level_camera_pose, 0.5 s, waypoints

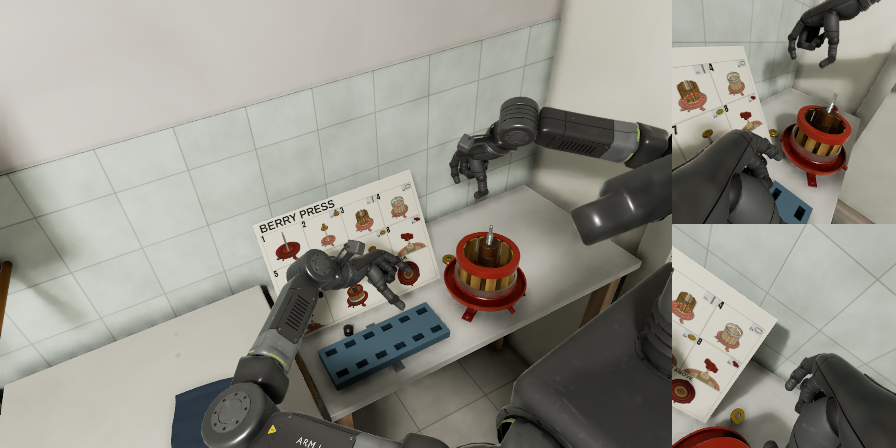R 235 618 864, -4 100 -5, -39 4 92, 40, tips 15 9 117, 15 85 120, 6 43 75, -10 40 66, -21 39 60. L 67 711 665, 72 67 -19, -26 0 -97, 59, tips 15 3 124, 15 -97 126, 7 -44 74, -10 -40 66, -21 -39 60. Base. Camera 883, -7 62 78, 99 10 0
R559654466496600495461504592040t500500500i500500500m500500500r500500500l500500500 L517678416572567481474500403059t500500500i500500500m500500500r500500500l500500500 B500500500

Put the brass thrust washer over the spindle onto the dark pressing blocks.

R556674474491598485430504571030t500508492i500492491r500500499l500501500 Ll499499499
